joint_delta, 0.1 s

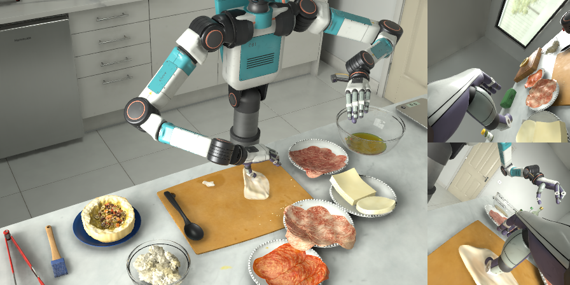R joints 3 51 -20 112 106 -65 -74, 336 -145 37, 1 42 -91, 0 91 42, 66, tips 15 8 121, 21 89 123, 3 89 123, -12 90 119, -28 90 104. L joints 54 66 -64 135 23 -30 40, 473 84 244, 56 -31 -77, -46 65 -60, 60, tips 15 -10 122, 21 -85 123, 4 -85 123, -12 -85 119, -27 -86 105. Torso joints 517. Camera 1549 -1045 1158, -71 42 -56, 49 87 2

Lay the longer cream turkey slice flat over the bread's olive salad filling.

R489501503505503504496504t500496501i500500500m500500500r500500500l500500500 L501500500500501500500500t501500500i500500500m500500500r500500500l500500500
